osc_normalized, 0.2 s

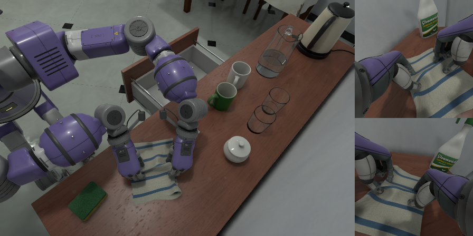R 535 207 856, 17 23 -96, 82 -57 1, 11, tips 15 29 124, 15 66 126, 6 43 74, -10 40 66. L 589 281 856, -17 -22 -96, -78 62 0, 16, tips 16 -24 125, 15 -66 126, 6 -43 75, -10 -40 66. Camera 728 101 1545, -32 41 -85, 70 71 8

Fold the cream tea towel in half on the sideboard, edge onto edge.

[0.000, 0.000, 0.000, 0.000, 0.000, 0.000, 1.00, 0.026, 0.183, -0.084, 0.038, -0.186, -0.097, 0.001, -0.001, -0.015, 0.000, 0.000, -0.016, 0.000, 0.000, 0.000, 0.000, 0.000, 0.000, 1.00, 0.020, -0.135, -0.055, 0.031, 0.153, -0.065, -0.001, -0.004, -0.013, 0.000, 0.000, -0.011]
